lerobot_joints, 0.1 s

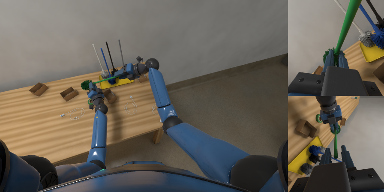R joints -19 34 88 51 -83 -156, 607 152 1137, 15 87 -47, -22 49 84, 30. L joints 7 0 95 -76 -22 19, 633 361 1020, 88 47 0, 26 -49 -83, 15. Torso joints 726. Base. Head 0 55. Camera 103 0 1641, 57 0 -82, 0 -100 0
{"right_j1.pos": -19.4, "right_j2.pos": 33.6, "right_j3.pos": 87.7, "right_j4.pos": 50.9, "right_j5.pos": -82.7, "right_j6.pos": -156.3, "right_grip.pos": 32, "left_j1.pos": 6.5, "left_j2.pos": 0.2, "left_j3.pos": 95.2, "left_j4.pos": -76.0, "left_j5.pos": -22.2, "left_j6.pos": 18.6, "left_grip.pos": 16, "t1.pos": 726.3, "forward.pos": 0.0, "left.pos": 0.0, "turn_left.pos": 0.0, "pan.pos": -0.1, "tilt.pos": 55.0}

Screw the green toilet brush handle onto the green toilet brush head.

{"right_j1.pos": -19.4, "right_j2.pos": 33.8, "right_j3.pos": 87.3, "right_j4.pos": 50.8, "right_j5.pos": -82.9, "right_j6.pos": -166.8, "right_grip.pos": 32, "left_j1.pos": 6.5, "left_j2.pos": 0.3, "left_j3.pos": 95.1, "left_j4.pos": -76.1, "left_j5.pos": -22.2, "left_j6.pos": 18.7, "left_grip.pos": 0, "t1.pos": 726.3, "forward.pos": 0.0, "left.pos": -0.1, "turn_left.pos": 0.0, "pan.pos": -0.2, "tilt.pos": 55.0}
